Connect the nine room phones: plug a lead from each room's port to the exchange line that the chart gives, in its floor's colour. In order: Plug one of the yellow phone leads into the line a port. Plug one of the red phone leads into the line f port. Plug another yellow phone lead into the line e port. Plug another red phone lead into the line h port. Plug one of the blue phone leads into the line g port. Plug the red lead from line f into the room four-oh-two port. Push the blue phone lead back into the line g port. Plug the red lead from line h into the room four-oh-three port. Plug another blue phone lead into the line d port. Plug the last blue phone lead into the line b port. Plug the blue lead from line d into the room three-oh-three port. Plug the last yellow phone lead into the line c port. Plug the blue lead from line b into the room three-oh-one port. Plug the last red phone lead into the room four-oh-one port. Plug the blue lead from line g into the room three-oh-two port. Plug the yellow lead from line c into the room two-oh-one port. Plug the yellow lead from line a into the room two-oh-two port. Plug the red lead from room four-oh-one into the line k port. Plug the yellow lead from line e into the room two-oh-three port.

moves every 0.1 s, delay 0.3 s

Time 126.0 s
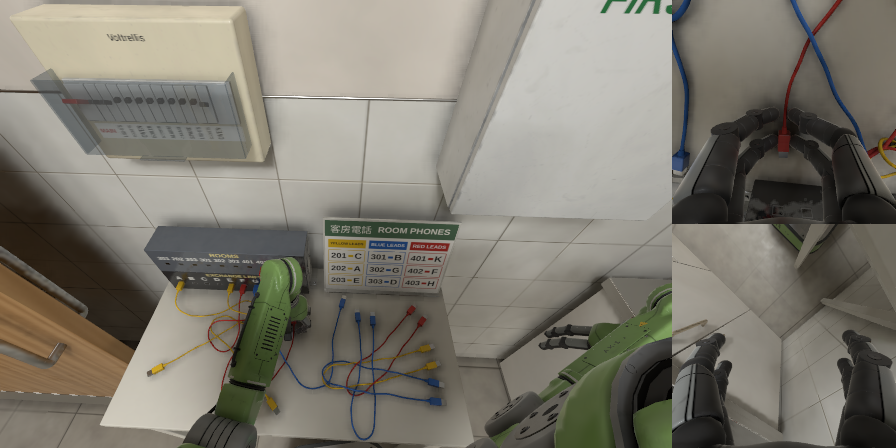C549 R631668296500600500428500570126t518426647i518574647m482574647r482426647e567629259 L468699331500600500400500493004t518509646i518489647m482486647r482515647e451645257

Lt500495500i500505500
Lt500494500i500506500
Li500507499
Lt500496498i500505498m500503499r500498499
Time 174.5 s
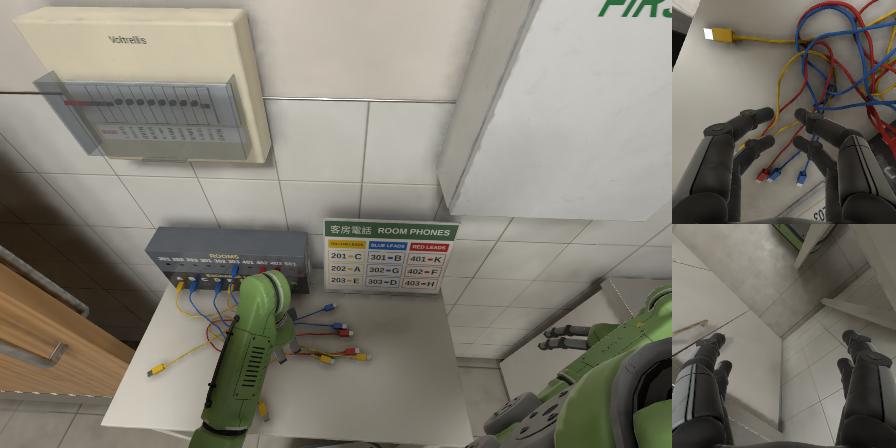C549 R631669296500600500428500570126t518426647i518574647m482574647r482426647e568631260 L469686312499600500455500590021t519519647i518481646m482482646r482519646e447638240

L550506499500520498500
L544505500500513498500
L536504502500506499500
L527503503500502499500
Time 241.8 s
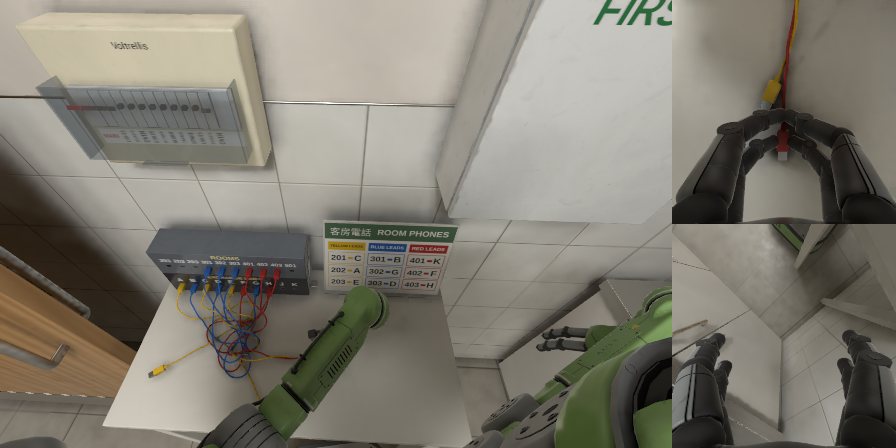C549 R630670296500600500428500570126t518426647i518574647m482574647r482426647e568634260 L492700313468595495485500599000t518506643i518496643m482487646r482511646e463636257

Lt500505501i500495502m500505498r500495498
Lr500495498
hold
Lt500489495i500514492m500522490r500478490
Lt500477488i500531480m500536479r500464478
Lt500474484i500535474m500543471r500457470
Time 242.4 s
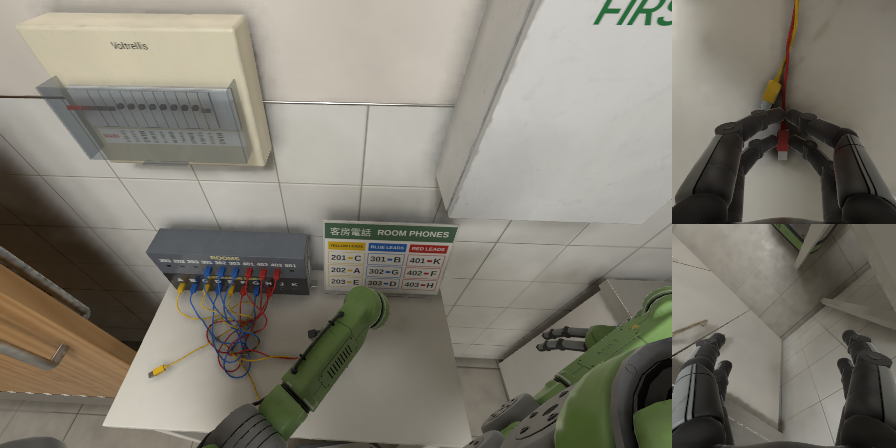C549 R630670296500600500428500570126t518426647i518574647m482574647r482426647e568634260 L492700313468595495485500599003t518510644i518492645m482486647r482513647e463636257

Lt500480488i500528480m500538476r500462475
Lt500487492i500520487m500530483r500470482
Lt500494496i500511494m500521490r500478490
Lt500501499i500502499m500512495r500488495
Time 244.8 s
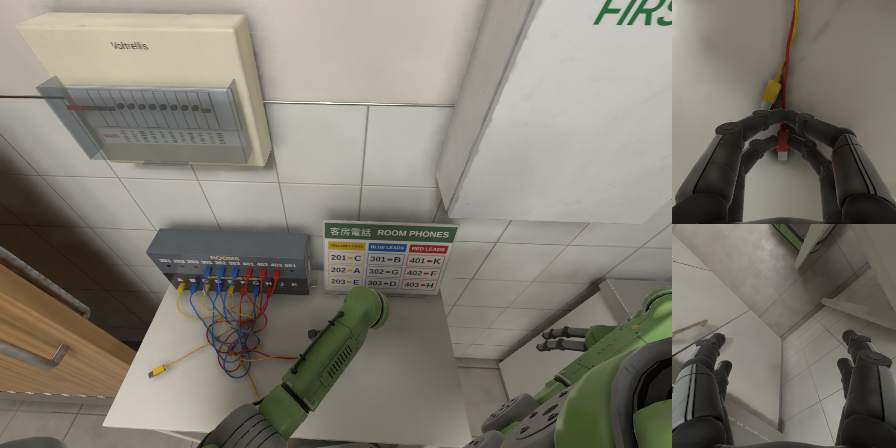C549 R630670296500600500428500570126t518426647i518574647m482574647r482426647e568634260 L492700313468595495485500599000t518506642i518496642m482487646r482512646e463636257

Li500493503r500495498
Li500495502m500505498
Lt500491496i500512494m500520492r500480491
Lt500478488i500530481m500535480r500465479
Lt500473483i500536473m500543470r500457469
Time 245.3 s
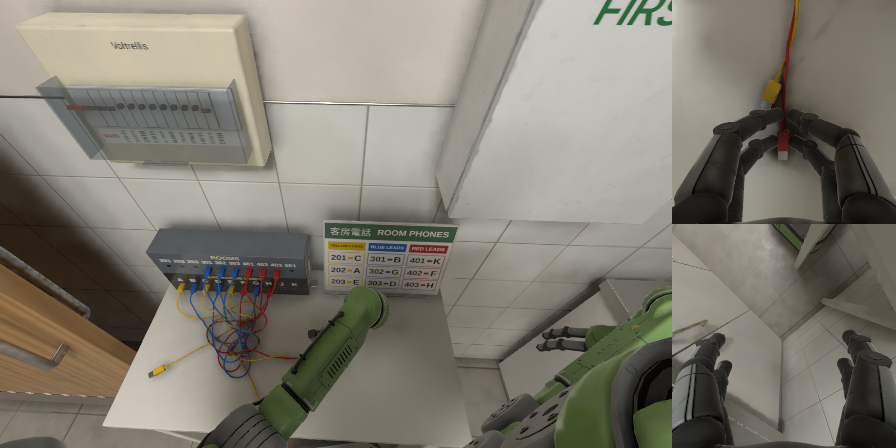C549 R630670296500600500428500570126t518426647i518574647m482574647r482426647e568634260 L492700313468595495485500599005t518512644i518490645m482486646r482513647e463636257

L499497499t500481489i500526482m500536477r500463476e500506500
L499492499500501500500t500488494i500518490m500528485r500471484
L499486498500503500500t500495498i500509496m500519492r500480491
L498480494500506500500t500502501i500499501m500510497r500490496
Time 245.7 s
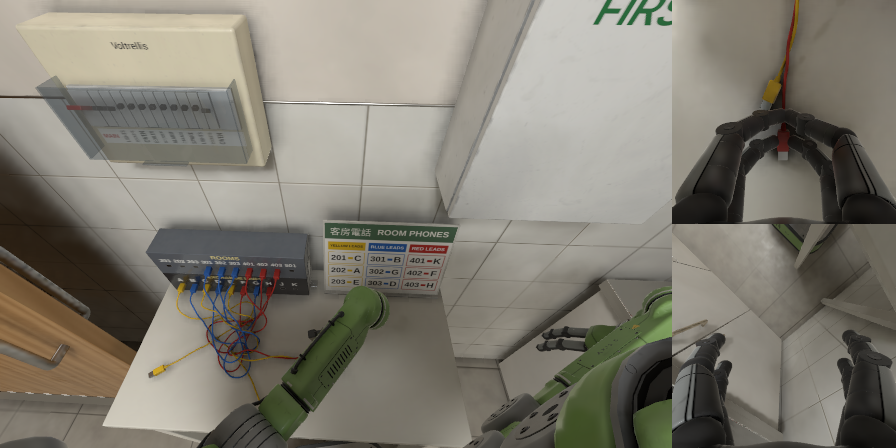C549 R630669296500600500428500570126t518426647i518574647m482574647r482426647e568633260 L492698313468595496486500599000t518506642i518496642m482487646r482512646e463635257

L496479489500510500500t500505502i500494503m500505499r500495498
L493483481500515500500t500505501m500505498
L492489475500518500500t500501501i500499501m500507497r500492497
L491496473500519501500t500486494i500519490m500525488r500475488
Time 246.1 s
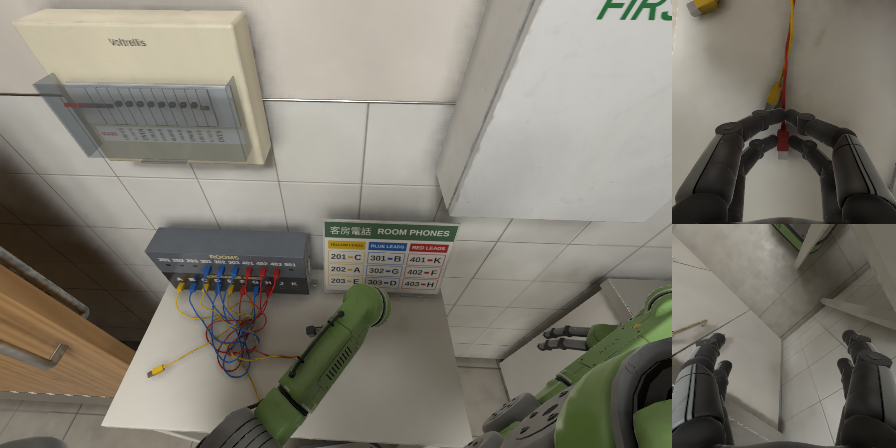C549 R630669296500600500428500570126t518426647i518574647m482574647r482426647e568633260 L492691311468595499495500600000t518509643i518494644m482486647r482513647e461634253

L492503473500519501500t500475486i500534477m500539476r500461475
L493511474499518500500t500475484i500533474m500542471r500458470
L494516479499515500500t500483489i500525483m500534479r500465478
L496519486500510500500t500490494i500516490m500526486r500474486
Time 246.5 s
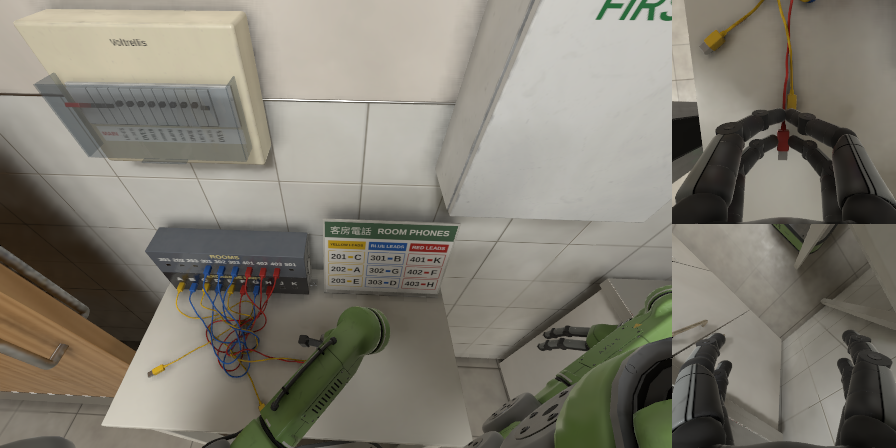C549 R630669296500600500428500570126t518426647i518574647m482574647r482426647e568633260 L489689300469595508522499597000t518506643i518496643m482487646r482512646e452635243

L498518493500505500500t500497498i500507497m500517493r500483493
L499514496500502500500t500504502i500497502m500507498r500493498
L499508498500501500500t500505502i500494503m500505499r500495499
Lm500505498r500494498
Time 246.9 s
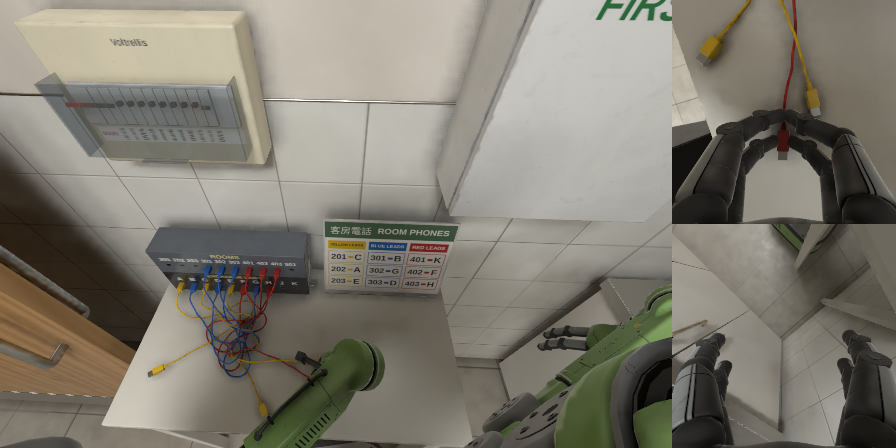C549 R631669296500600500428500570126t518426647i518574647m482574647r482426647e568633260 L487696294470595512538500593000t518507643i518496643m482487646r482512646e447637237

Lt500494497i500508496m500516493r500483493
Lt500480490i500526484m500532482r500468481
Lt500472483i500537472m500543470r500457469
Lt500479487i500529479m500539475r500462474
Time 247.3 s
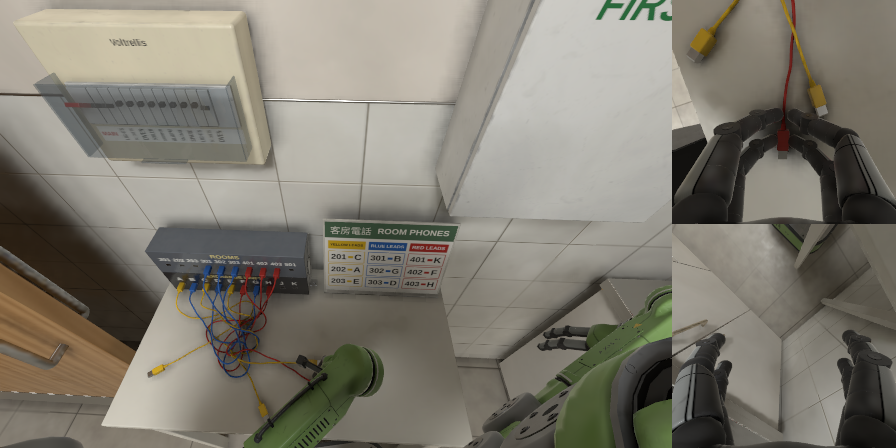C549 R631669296500600500428500570126t518426647i518574647m482574647r482426647e568633260 L487699294470595513539500592001t518510644i518492645m482486647r482513647e446638237

Lt500487492i500521487m500531483r500470483
Lt500494496i500512493m500522489r500479489
L499500499t500501500i500502499m500512495r500488495
Lt500506502i500494503m500505499r500495499
Lm500505498r500495498
Lt500501500i500499500m500509496r500491496
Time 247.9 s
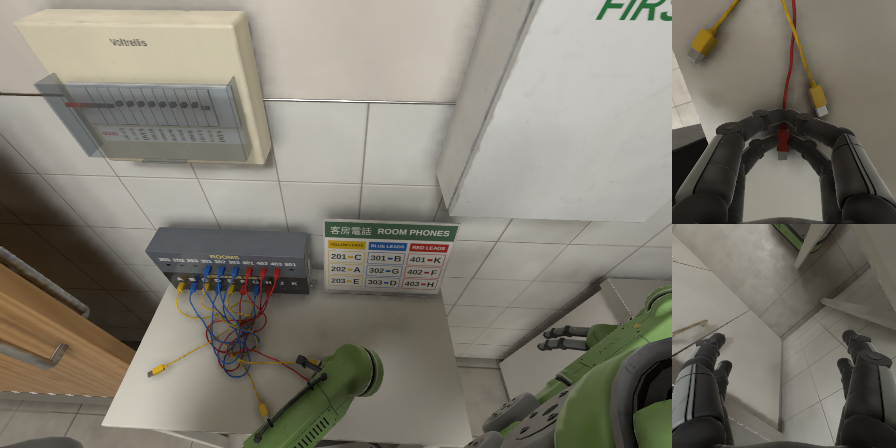C549 R631669296500600500428500570126t518426647i518574647m482574647r482426647e568633260 L487699294470595513539500592000t518507643i518495643m482487647r482512646e446638237

Lt500486493i500519489m500526487r500474486
Lt500474485i500534475m500540474r500460473
Lt500477485i500531476m500541472r500459471
Lt500484491i500523485m500534480r500467480
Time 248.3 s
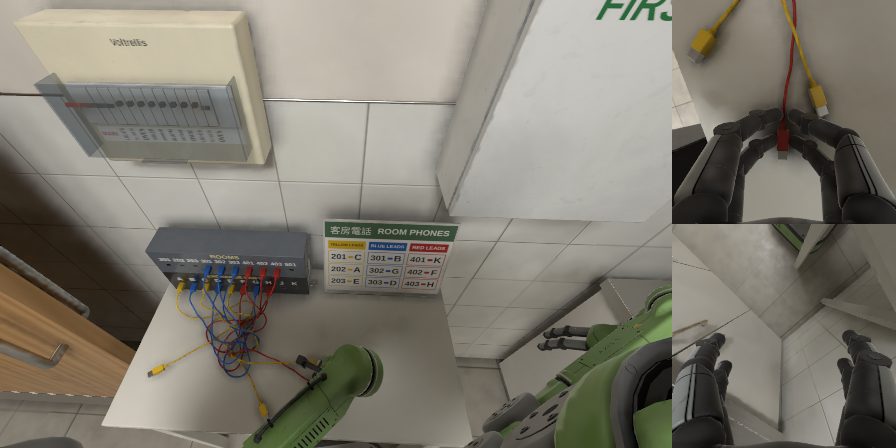C549 R631669296500600500428500570126t518426647i518574647m482574647r482426647e568633260 L487699294470595513539500592002t518510644i518492644m482486647r482512647e446638237

Lt500491495i500514492m500525487r500475487
Lt500498499i500505498m500516493r500484493
Lt500505502i500495503m500506498r500494498
Lt500506502i500494503m500505498r500495498
Lr500495498
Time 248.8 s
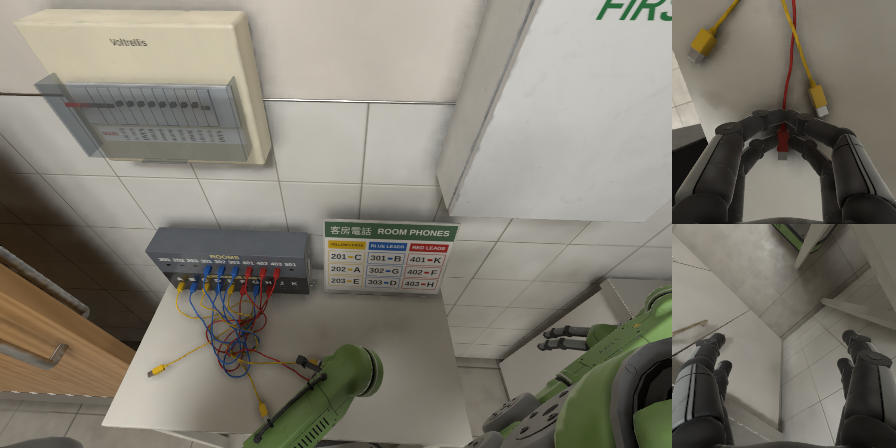C549 R631669296500600500428500570126t518426647i518574647m482574647r482426647e568633260 L487699294470595513539500592000t518507643i518495643m482486646r482512646e446638237

Lt500491496i500512494m500520491r500480491
Lt500478488i500529481m500535480r500465479
Lt500473484i500536473m500543471r500457470
Lt500480488i500528480m500538476r500462475
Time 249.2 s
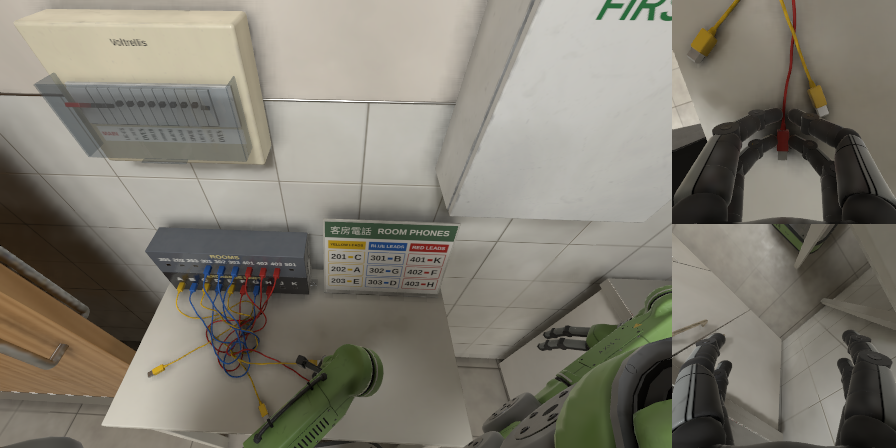C549 R631669296500600500428500570126t518426647i518574647m482574647r482426647e568633260 L487699294470595513539500592001t518510643i518493644m482486646r482512646e446638237

Lt500487493i500520488m500530484r500470483
Lt500494496i500511494m500522490r500479489
Lt500501500i500501500m500512495r500488495
Lt500506502i500494503m500505499r500495499
hold
Lt500502500i500497501m500507497r500493497
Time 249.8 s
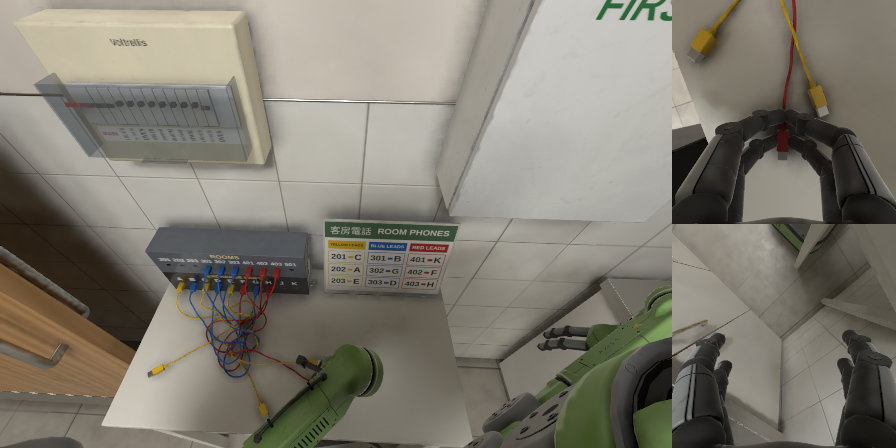C549 R631669296500600500428500570126t518426647i518574647m482574647r482426647e568633260 L487699294470595513539500592000t518507643i518495643m482487646r482512646e446638237

Lt500487494i500517491m500525488r500475488
Lt500475486i500533477m500539475r500461475
Lt500476485i500533475m500542471r500458470
Lt500484490i500524484m500535479r500466478
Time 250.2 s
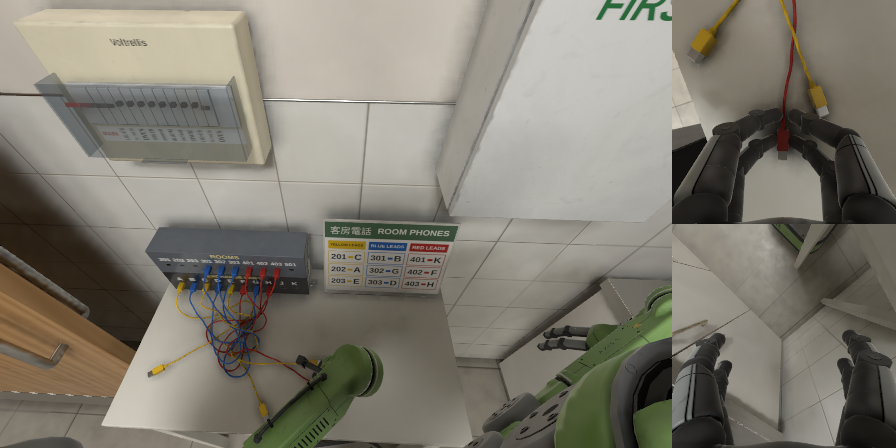C549 R631669296500600500428500570126t518426647i518574647m482574647r482426647e568633260 L487699294470595513539500592000t518508643i518494643m482486646r482512647e446638237

Lt500491495i500515491m500526487r500474486
Lt500498499i500506498m500517493r500483493
Lt500505502i500496503m500507498r500493498
Lt500506502i500494503m500505498r500495498
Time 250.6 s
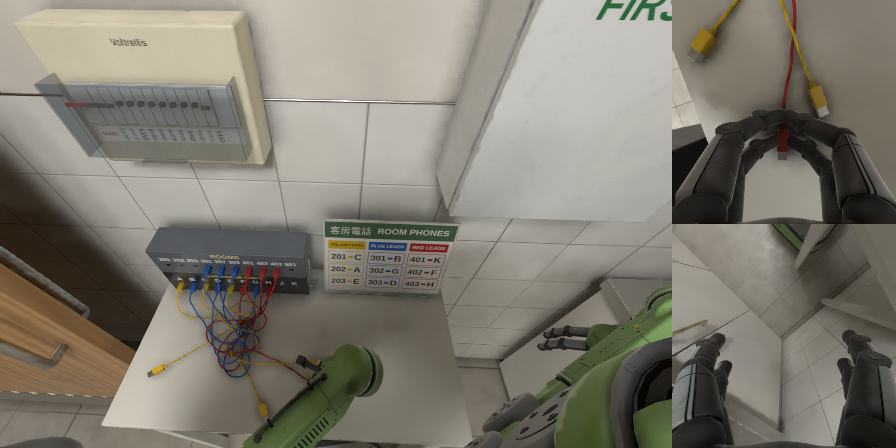C549 R631669296500600500428500570126t518426647i518574647m482574647r482426647e568633260 L487699294470595513539500592000t518506642i518495642m482487646r482511646e446638237

hold
Lt500494498i500508496m500517493r500484493
Lt500480490i500526483m500532482r500468481
Lt500472483i500537472m500543470r500457469
Lt500480487i500528480m500538475r500462474
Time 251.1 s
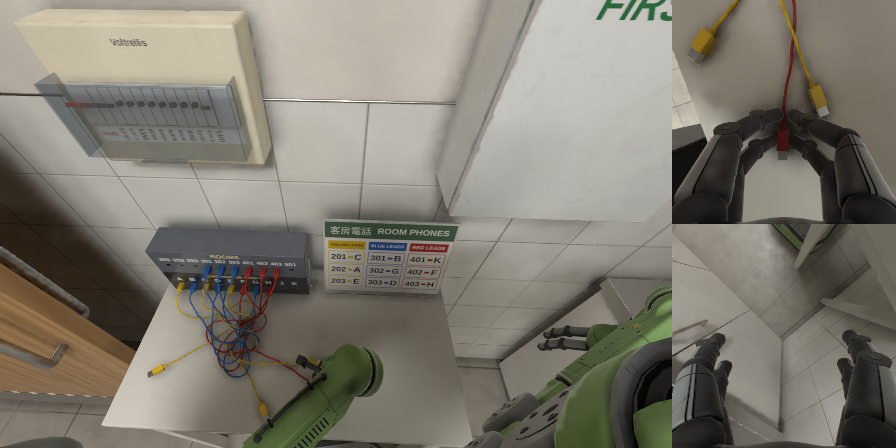C549 R631669296500600500428500570126t518426647i518574647m482574647r482426647e568633260 L487699294470595513539500592002t518510644i518492644m482486647r482512647e446638237

Lt500487492i500520488m500530483r500470483
Lt500494497i500511495m500522490r500479490
Lt500501500i500501500m500512495r500488495
Lt500506502i500494503m500505499r500495499
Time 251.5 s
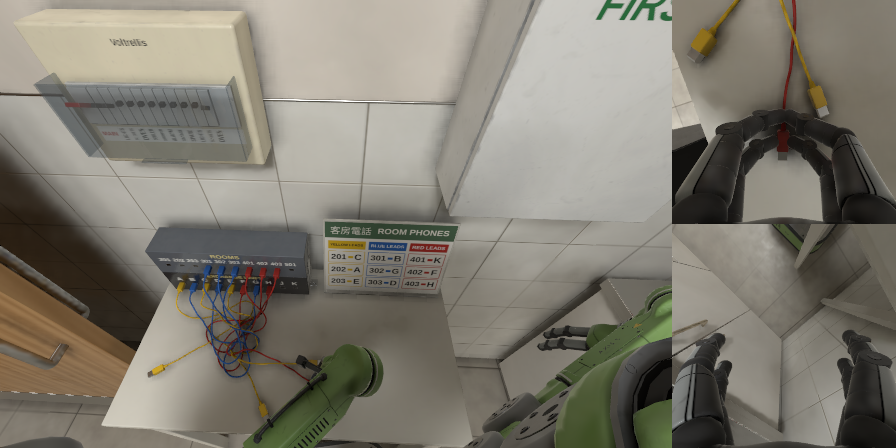C549 R631669296500600500428500570126t518426647i518574647m482574647r482426647e568633260 L487699294470595513539500592000t518506642i518496642m482487646r482512646e446638237

hold
Lt500499500i500501500m500511496r500489496
Lt500485493i500520488m500528486r500472485
Lt500474485i500535475m500541473r500459472
Li500530478m500541473r500459472
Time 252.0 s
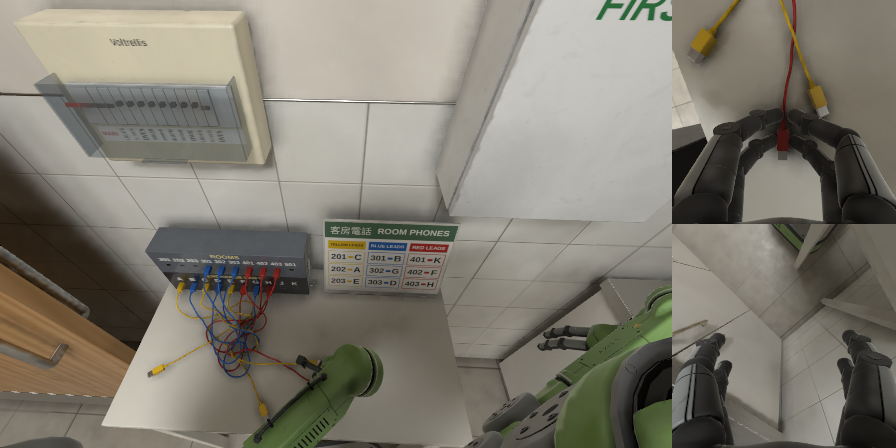C549 R631669296500600500428500570126t518426647i518574647m482574647r482426647e568633260 L487699294470595513539500592003t518511644i518491645m482486647r482513647e446638237

Lt500485491i500522486m500533481r500467480
Lt500492495i500513493m500524488r500476487
Lt500499499i500504499m500515494r500485494
Lt500506502i500494503m500505498r500495498
Li500493503
hold
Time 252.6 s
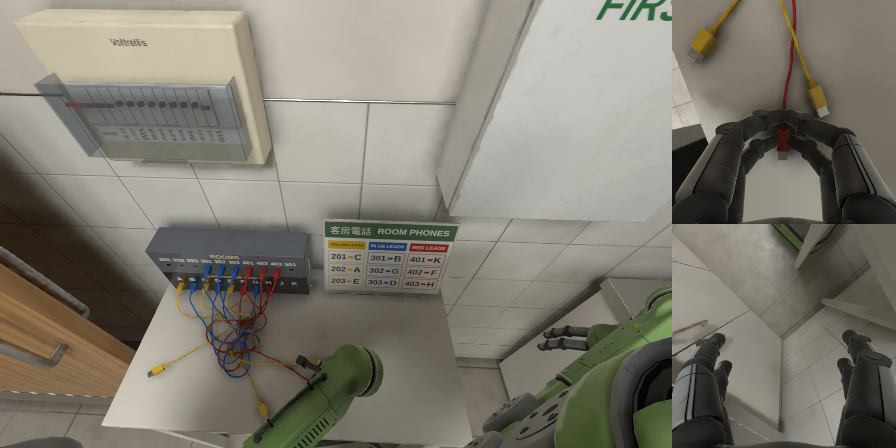C549 R631669296500600500428500570126t518426647i518574647m482574647r482426647e568633260 L487699294470595513539500592000t518506642i518496642m482487646r482512646e446638237

Lt500491496i500512494m500520491r500480491
Lt500478488i500530481m500535479r500465479
Lt500473483i500537472m500543470r500457469
Lt500481489i500527482m500537477r500463476
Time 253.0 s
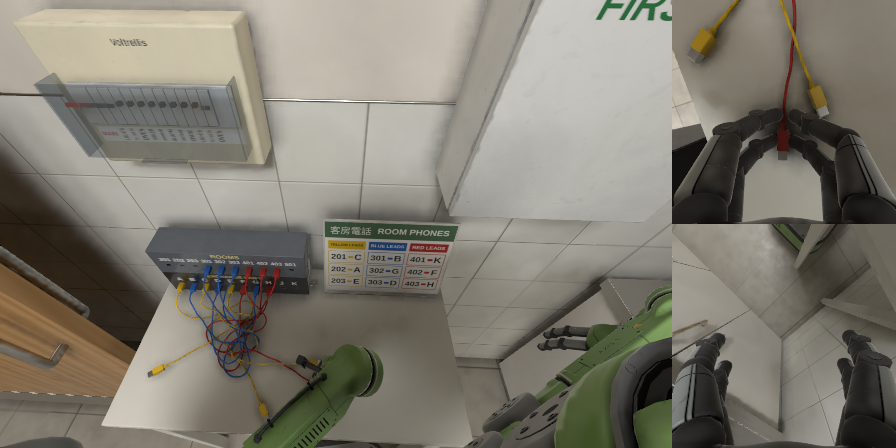C549 R631669296500600500428500570126t518426647i518574647m482574647r482426647e568633260 L487699294470595513539500592006t518511644i518490645m482486647r482513647e446638237

Lt500488494i500518489m500528485r500471484
Lt500495498i500509496m500520492r500480491
Lt500502501i500500501m500510496r500490496
Lt500506502i500494503m500505498r500495498
Lm500505498
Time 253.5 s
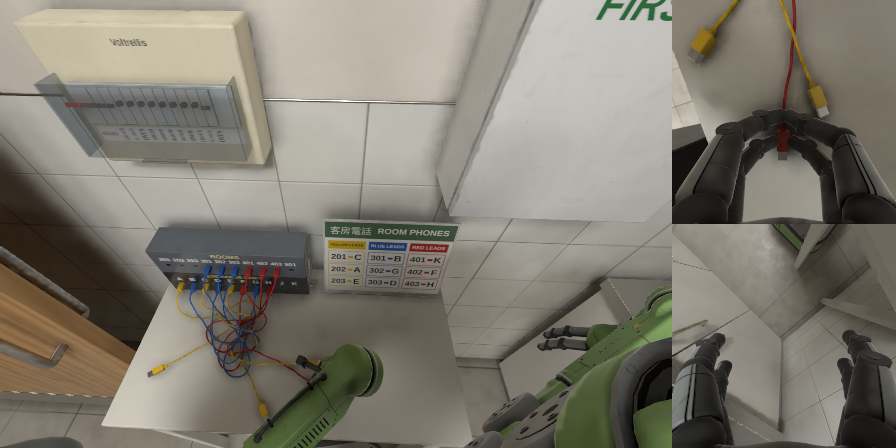C549 R631669296500600500428500570126t518426647i518574647m482574647r482426647e568633260 L487699294470595513539500592000t518506642i518495643m482487646r482512646e446638237

Lt500498500i500502499m500511496r500489496
Lt500484492i500522487m500528485r500472485
Lt500473484i500536474m500541473r500459472
Lt500479486i500530478m500539475r500461474
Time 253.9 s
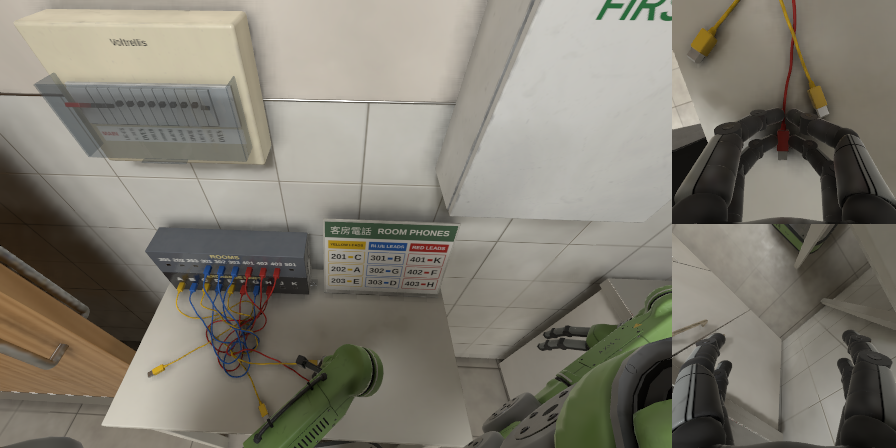C549 R631669296500600500428500570126t518426647i518574647m482574647r482426647e568633260 L487699294470595513539500592004t518511644i518491645m482486647r482513647e446638237

Lt500493495i500513491m500525487r500476487
Lt500510502i500491502m500504498r500497498
Lt500518503i500480505m500495500r500507500
Lm500494500r500507500
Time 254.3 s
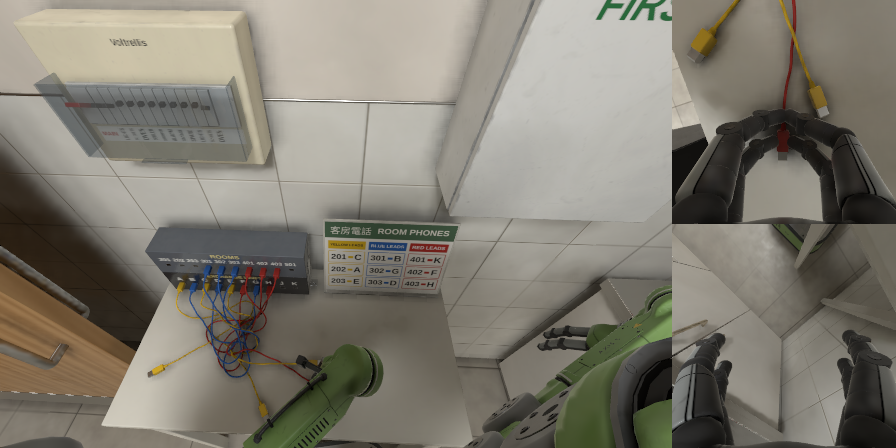C549 R631669296500600500428500570126t518426647i518574647m482574647r482426647e568633260 L487699294470595513539500592000t518506642i518496642m482487646r482512646e446638237

Lt500509502i500488503m500494500r500507500
L499498500499500498500t500501501m500497501r500503501
L498494500498500496500t500498501i500501500r500500501
L497489500498500494500m500501500r500499500
